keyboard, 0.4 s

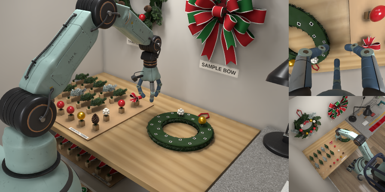R 45 575 1196, 4 100 3, -16 -2 99, 48, tips 0 -32 147, 28 16 147, -28 16 147. Base. Camera 690, 1 43 90, 100 -3 0

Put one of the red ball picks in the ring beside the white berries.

> a99 f3 w18 i1 q11
